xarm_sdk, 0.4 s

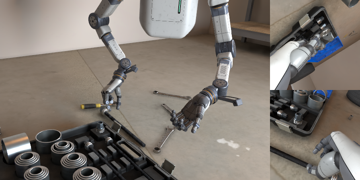R 152 -213 77, 31 20 -93, 71 -70 8, 16, tips 15 25 124, 15 68 125, 7 44 74, -10 40 66, -21 39 59. L 464 76 247, 65 -66 37, -26 27 93, 0, tips 64 -96 79, 23 -80 105, 5 -84 111, -13 -78 106, -31 -68 91. Camera 1288 18 643, -92 -11 -38, -13 99 4
right.set_servo_cartesian([152.3, -213.0, 76.7, 175.2, -21.0, 47.1])
right.set_gripper_position(140)
right.move_thumb(14.9, 25.1, 124.2)
right.move_index(15.0, 68.2, 124.9)
right.move_middle(6.5, 43.7, 74.1)
right.move_ring(-10.4, 40.2, 65.6)
right.move_little(-21.3, 39.1, 59.3)
left.set_servo_cartesian([463.7, 75.5, 247.0, 68.0, 0.3, 44.7])
left.set_gripper_position(0)
left.move_thumb(64.0, -95.8, 79.4)
left.move_index(22.9, -80.1, 104.6)
left.move_middle(5.0, -83.9, 111.3)
left.move_ring(-13.1, -78.4, 105.9)
left.move_little(-31.4, -68.2, 91.2)

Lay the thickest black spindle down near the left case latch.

right.set_servo_cartesian([158.9, -239.4, 143.1, 175.1, -21.1, 47.1])
right.set_gripper_position(137)
right.move_thumb(14.8, 24.9, 124.3)
right.move_index(14.6, 68.5, 124.8)
right.move_middle(6.5, 43.9, 74.3)
right.move_ring(-10.4, 40.1, 65.7)
right.move_little(-21.0, 39.1, 59.3)
left.move_thumb(64.5, -96.2, 80.0)
left.move_index(22.9, -79.5, 104.7)
left.move_middle(5.0, -83.8, 111.3)
left.move_ring(-13.1, -78.6, 105.9)
left.move_little(-31.3, -68.4, 91.0)
